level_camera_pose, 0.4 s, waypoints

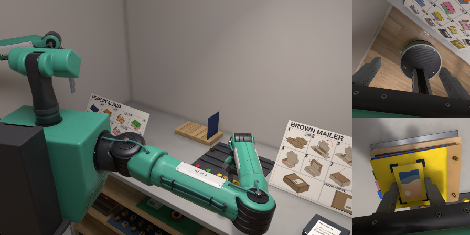R 240 805 994, -1 100 -1, -81 0 59, 49. L -514 499 1300, 0 100 0, 98 0 -22, 110. Base. Camera 893, 0 44 90, 100 0 0
R560701499499600499419500559049 L372625575500600500598500478110 B500500500

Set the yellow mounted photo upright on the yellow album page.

R560702499499600499419500559064
